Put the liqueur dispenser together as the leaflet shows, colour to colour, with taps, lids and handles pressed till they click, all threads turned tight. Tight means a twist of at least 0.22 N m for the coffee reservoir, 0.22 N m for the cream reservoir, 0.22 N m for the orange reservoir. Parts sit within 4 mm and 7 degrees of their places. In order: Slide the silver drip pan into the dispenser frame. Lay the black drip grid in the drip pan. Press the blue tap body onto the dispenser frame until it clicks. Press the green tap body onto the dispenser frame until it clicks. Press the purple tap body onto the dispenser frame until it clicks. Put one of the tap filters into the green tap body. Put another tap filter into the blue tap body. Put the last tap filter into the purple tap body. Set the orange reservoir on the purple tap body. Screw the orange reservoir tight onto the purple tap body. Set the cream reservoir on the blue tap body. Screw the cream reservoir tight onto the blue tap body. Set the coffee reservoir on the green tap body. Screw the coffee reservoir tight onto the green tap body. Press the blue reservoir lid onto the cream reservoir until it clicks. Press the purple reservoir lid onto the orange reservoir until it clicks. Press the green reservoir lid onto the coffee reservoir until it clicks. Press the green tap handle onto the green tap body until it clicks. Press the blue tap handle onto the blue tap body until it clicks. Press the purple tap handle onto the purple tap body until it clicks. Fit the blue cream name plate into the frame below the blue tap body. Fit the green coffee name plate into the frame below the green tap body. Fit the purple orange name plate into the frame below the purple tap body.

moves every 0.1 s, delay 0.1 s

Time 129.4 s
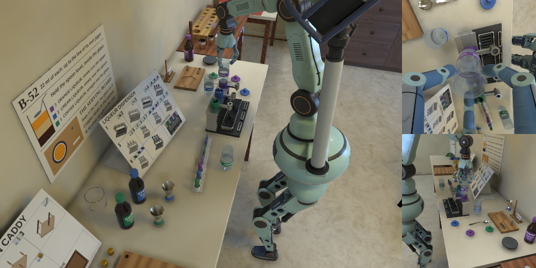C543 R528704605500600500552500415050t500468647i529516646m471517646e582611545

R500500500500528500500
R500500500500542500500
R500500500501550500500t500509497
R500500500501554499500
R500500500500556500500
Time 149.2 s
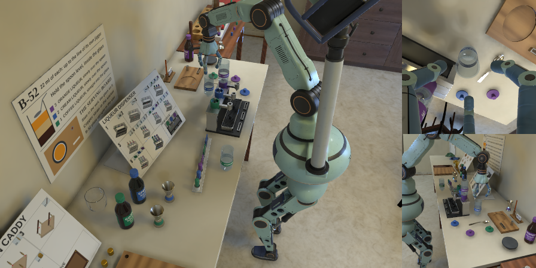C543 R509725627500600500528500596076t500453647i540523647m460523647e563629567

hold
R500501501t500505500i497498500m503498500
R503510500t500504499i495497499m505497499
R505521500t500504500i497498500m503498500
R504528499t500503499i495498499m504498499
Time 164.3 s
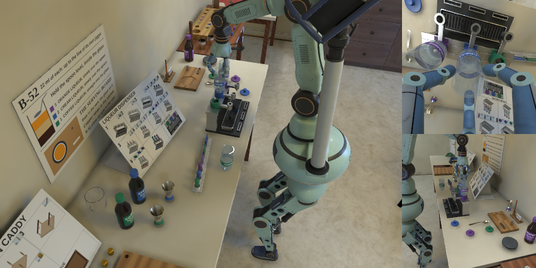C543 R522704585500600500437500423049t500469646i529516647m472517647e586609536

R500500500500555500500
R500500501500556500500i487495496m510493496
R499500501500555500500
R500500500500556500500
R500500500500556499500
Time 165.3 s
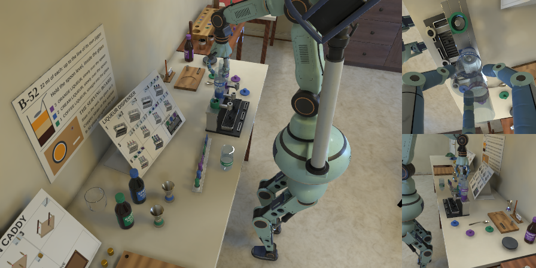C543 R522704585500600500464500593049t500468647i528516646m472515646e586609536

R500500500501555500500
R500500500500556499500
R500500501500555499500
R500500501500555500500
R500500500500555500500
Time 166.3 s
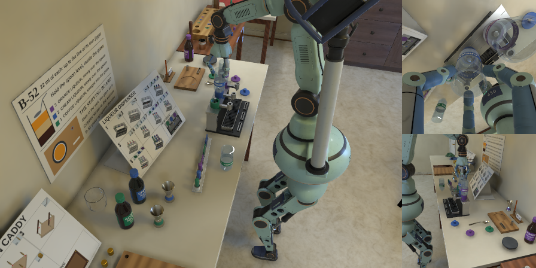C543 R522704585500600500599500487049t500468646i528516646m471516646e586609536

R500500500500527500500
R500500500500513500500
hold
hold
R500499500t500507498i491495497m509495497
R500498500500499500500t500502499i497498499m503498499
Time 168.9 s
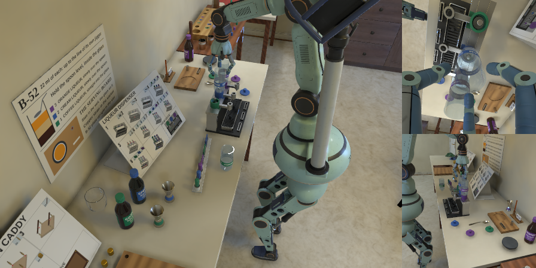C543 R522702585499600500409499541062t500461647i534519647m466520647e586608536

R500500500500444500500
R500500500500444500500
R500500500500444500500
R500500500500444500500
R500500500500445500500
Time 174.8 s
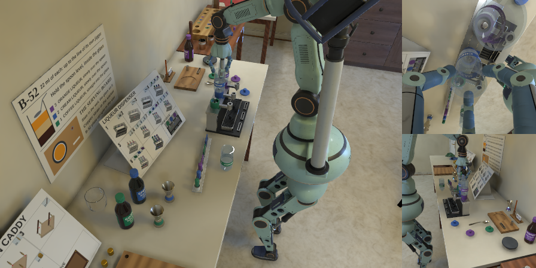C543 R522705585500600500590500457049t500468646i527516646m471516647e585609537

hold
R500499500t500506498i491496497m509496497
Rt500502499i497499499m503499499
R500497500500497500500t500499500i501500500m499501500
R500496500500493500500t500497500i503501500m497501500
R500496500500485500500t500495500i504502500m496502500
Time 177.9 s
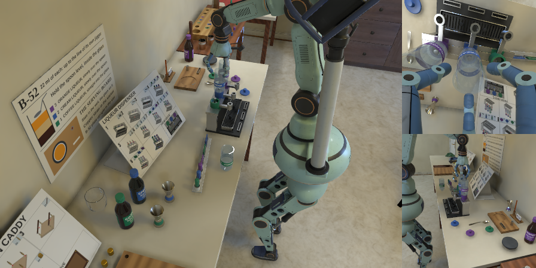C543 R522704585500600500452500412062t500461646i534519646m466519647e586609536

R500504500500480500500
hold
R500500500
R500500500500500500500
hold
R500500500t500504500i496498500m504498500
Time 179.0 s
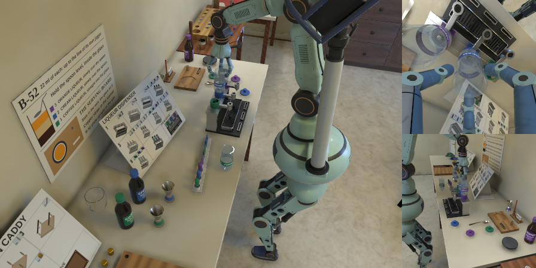C543 R522705585500600500484500401053t500466646i530517646m470517647e585609537

Rt500501501i501500500m500500499
Rt500502500i496497499m504497499
Rt500506498i491495497m509495497
Rt500508497i487493496m512493496
R500500500500502500500
R500500500500514500500
R500500500500527500500
R500500500500540500500
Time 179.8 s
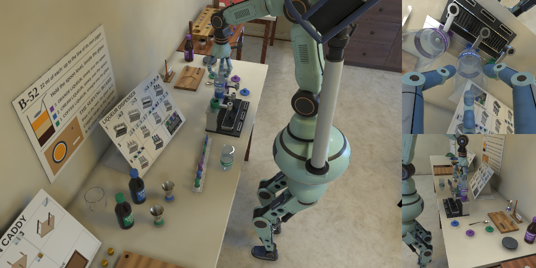C543 R522705585500600500471500404049t500468646i529516646m472516646e585609537

R500500500500550500500
R500500500500554500500
R500500500500555500500
R500500500500555500500
R500500500500555499500
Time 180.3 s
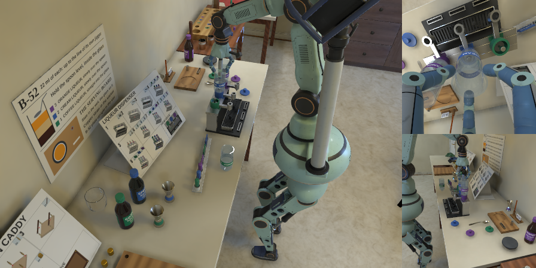C543 R522705585500600500406500467049t500468646i529516646m472516646e585609537

R499500500500555499500
R499500500500554500500
R500500500500554500500
R500500500500554500500
R499500501500553499500
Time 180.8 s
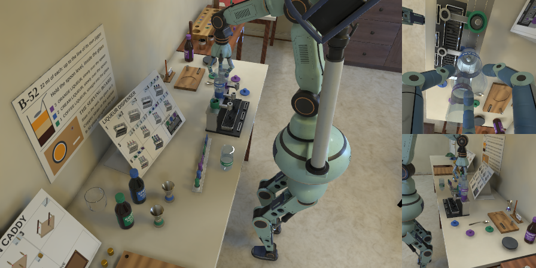C543 R522705585500600500422500563049t500467646i529516646m472515646e585609537

R500500500500555499500
R500500500500555500500
R500500500501555500500
R499500501500555499500
R499500501500554499500
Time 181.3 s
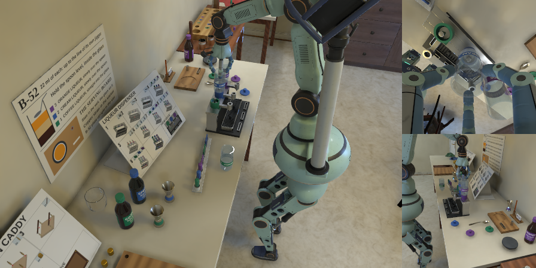C543 R522705585500600500513500599049t500467646i528516646m472515646e585609536

R500500501500554500500t500509497i490496497m511496497
R500500500501553500500
R499500501500545500500
R500500501500535500500i488500497m508490497
R500500501500520500500t500508498i487502497m506485497
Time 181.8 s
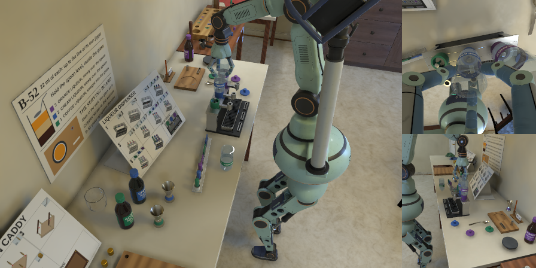C543 R522706585500600500587500550048t500468646i529511646m475522646e585609537

Ri487504497m505483496
Ri486505497m504482496
R500500500
Rt500506498i493500498m506490497
Rt500502499i497500499m502496499
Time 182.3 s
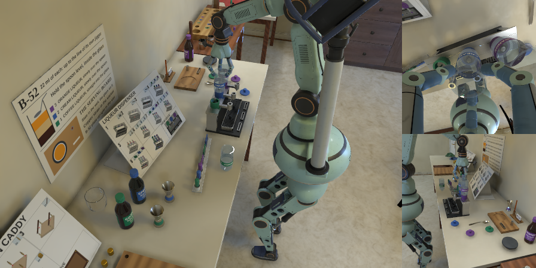C543 R522706585500600500591500540049t500467646i529513646m475521646e585609537

Rt500499500i501500500m499501500
Rt500497500i503501500m497502500
Rt500495500i504502500m495502500
Rt500488500i510509500m487503500
Rt500491500i508509500m488501500
Rm491499500
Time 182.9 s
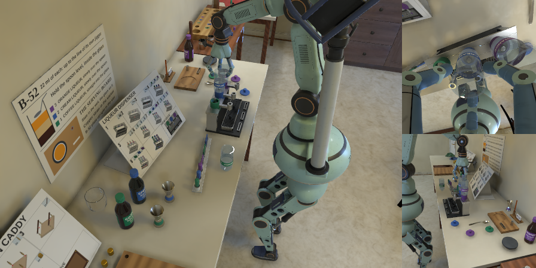C543 R522706585500600500592500539060t500461646i534514646m470524646e585609537

Ri503506500
Ri503506501
Ri503506501m500499500
Ri503507501
Ri503507501
Ri504507501
Ri504507500
R501499501t500498500i505508500m498500500
R501491501t500498501i505509500
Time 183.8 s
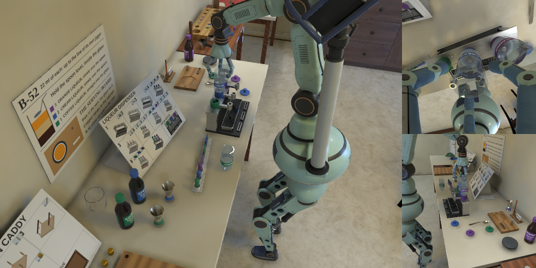C543 R521705585500600500592500540073t500456646i538520647m461523646e585609537

R502483500500500500500i506508500
R502478492500494500500
R501477480500487500500i500498500
R501483465500476500500i497495500
R502491452500467500500
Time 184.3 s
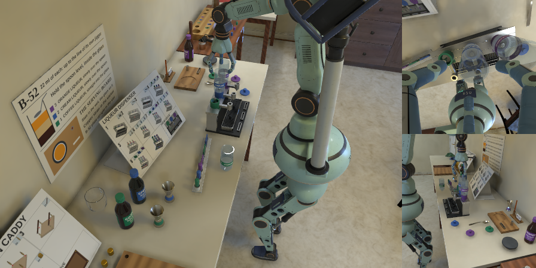C543 R522697581499600500588500548081t500453647i544529647m460523646e590607533

R503498444499462500500
R504503441499460499500
R504508440499459499500
R503511440499459500500
R503513440499459500500
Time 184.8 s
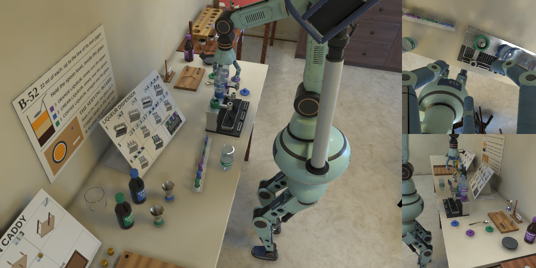C543 R523696552500600501537499593078t500453647i541524647m460523646e601605526

R503515441499460500500
R503518442498461500500
R503521444498462500500
R502525444499462500500
R502528446499463500500
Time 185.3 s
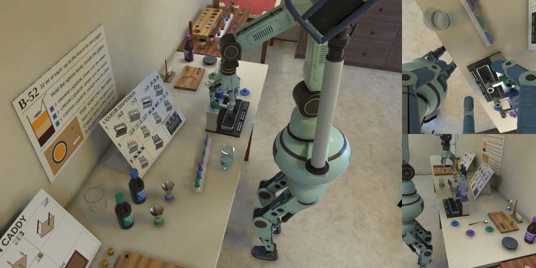C543 R524705521500600501465499594078t500453647i541524647m460523646e603605527

R502531450499466500500
R503534454498469500500
R502531464498476500500
R501526476499484500500
R501515488499492500500
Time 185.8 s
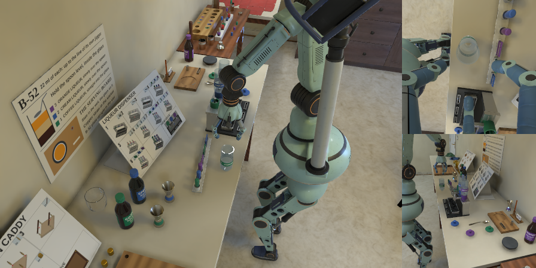C543 R525721495500600501418499558078t500453647i541524647m460523646e590607524

hold
hold
R500500500
hold
hold
R500501500
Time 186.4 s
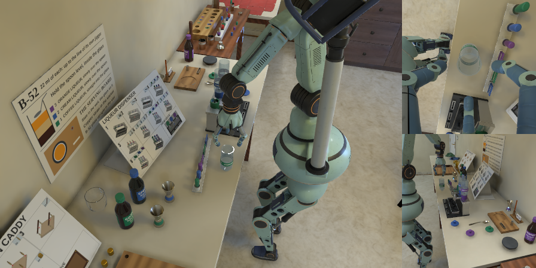C543 R525724492500600500414500552078t500453647i541524647m460523646e587608522

R499501500
hold
hold
hold
R500511500t500502499i498498499m503499500
R500523499t500506499i493496499m507496499
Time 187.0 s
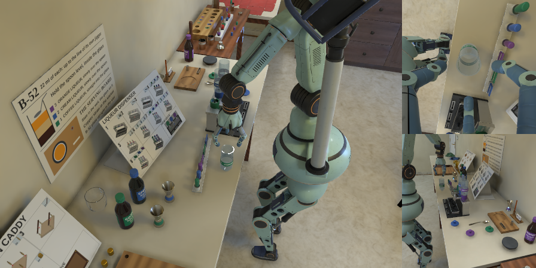C543 R525725492500600500414500552078t500453647i541524647m460523646e586608522

R500529499t500502500i498499500m502499500
R500529500t500505499i494496499m506497499
R500523500t500502500i498498500m502499500
R500516500t500501500i500499500m500500501
R500508500i502501501
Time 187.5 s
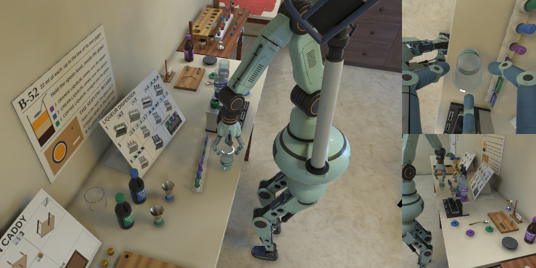C543 R525738492500600500414500552065t500459646i535520646m466520646e577611518

hold
hold
hold
Rt500505501i495498500m505497500
hold
Rt500505500i495497500
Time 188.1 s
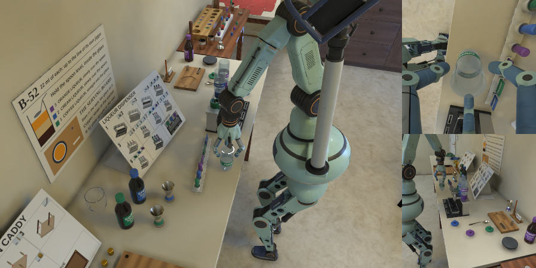C543 R525740492500600500414500552066t500459646i536521647m464520647e576611517

Rt500506500i495497500m505497500
Rt500506500i495497500m505497500
Rt500506500i495497500m505497500
Rt500501500i495497500m501500500
Rt500505498i495497498m505497498
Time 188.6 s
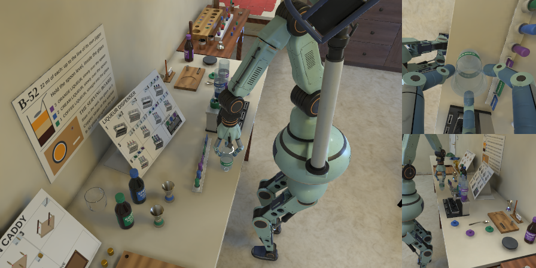C543 R525740492500600500414500552051t500467647i529517647m471517647e576611517

Rt500511496i488493495m513492495
Rt500517494i482489492m520488492
Rt500517494i480489491m521488491
Ri481489492
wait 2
R500490501500499500500
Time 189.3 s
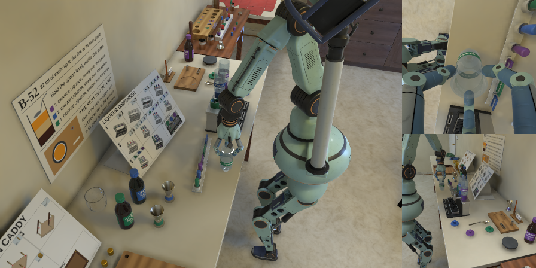C543 R525740492500600500414500552048t500469646i527516646m472516646e576611517

R500478504500498500500
R498468514500493500500
R496463527500486500500
R495461539500479500500
R494464547500475500500
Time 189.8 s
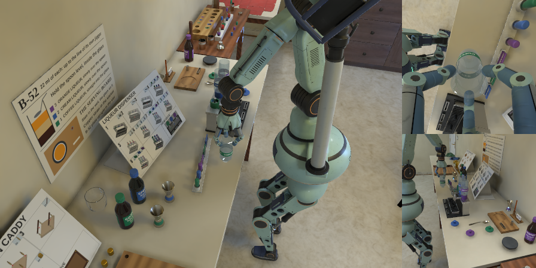C543 R524728498500600500409500542048t500469646i527516646m472517646e585608522

R493468552501473499500
R492470554501472499500
R492471554501472500500m520487491
R492472555501471500500
R492473556501471500500
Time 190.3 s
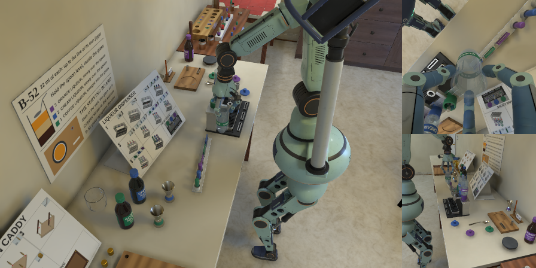C543 R521710525500600499400500494048t500469646i527516646m472516646e597606527

R492474557501471500500
R492477556501471500500
R492480555501472500500
R493488547502476500500
R495496536502482500500
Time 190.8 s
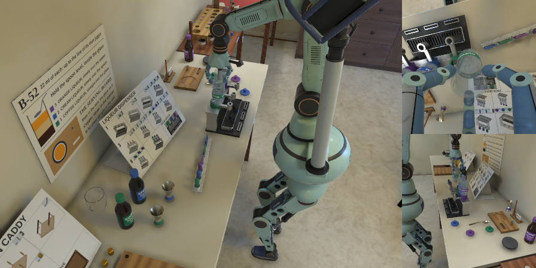C543 R518697555500600499417499444048t500469646i527516646m472516646e595606528

R497500519501491500500
R499500507501497500500
hold
hold
R498502499
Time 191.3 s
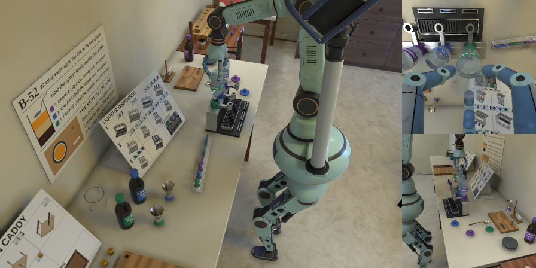C543 R516695565500600501428500430048t500469646i527516646m472516646e592607530

R497505498
R498508498
R499510499
R500510500
R500509500
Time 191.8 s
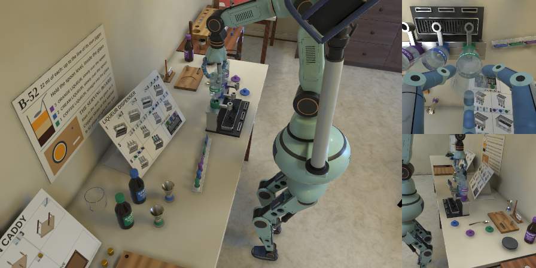C543 R516699564500600501428501431048t500469646i527516646m472516646e590607531

R500508500
R500507500m519486491
R500507500
R500506500
R500503500
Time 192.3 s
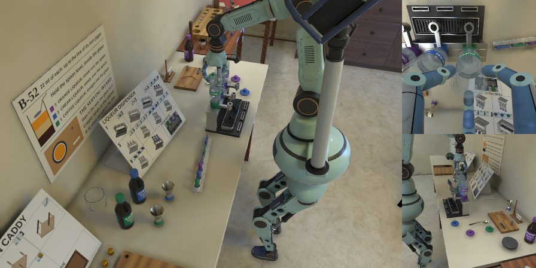C543 R516703564500600501428501431048t500469646i527516646m472516646e589607531

R500502500
hold
hold
R500502500500514499500t500514495i484491494m517489493
R500502500500529499500t500513496i486491495m516490494
R500502500500541500500t500512496i487492495m514490494
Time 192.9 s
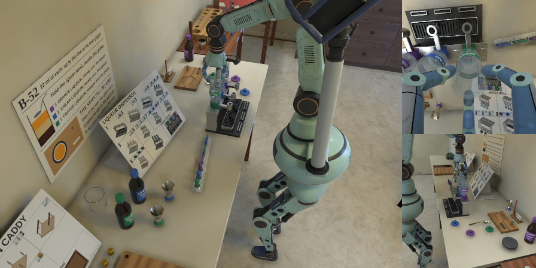C543 R516704564500600501419501441048t500468646i527516646m472516646e588607531

R501502499500550500500i488493496m513491495
R501502499500555500500t500511497
R500502499500555499500i489494496m513491496
R500502499500555499500t500510497m512491496
R500502499500555500500
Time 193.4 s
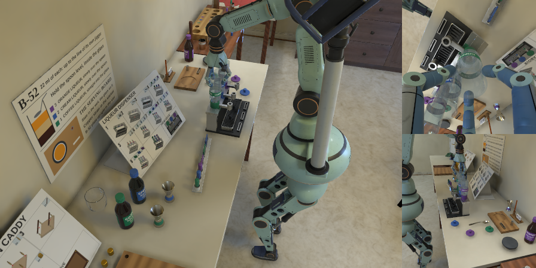C543 R516704564501600501404501530048t500468646i527516646m471516646e588607531

R501502499500556500500i490493497
R501502499500555500500
R500502498499554500500
R500502498499555500500
R500502498500555499500
